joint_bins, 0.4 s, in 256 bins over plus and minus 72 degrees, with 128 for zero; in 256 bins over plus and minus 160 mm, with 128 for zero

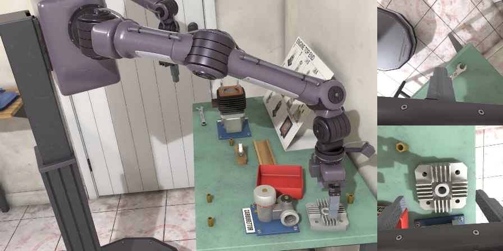R joints 83 56 -123 45 -58 23 115, 492 -580 67, 0 1 -100, -45 -89 0, 110. L joints 107 53 -126 112 -65 1 -109, 426 250 151, 0 0 -100, 97 25 0, 0. Torso joints 811. Base. Camera -99 -1223 755, 31 83 -47, 91 -41 -11

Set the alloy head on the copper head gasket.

122 124 128 119 131 132 129 255 128 128 128 128 128 128 128 1 128 128 128 128
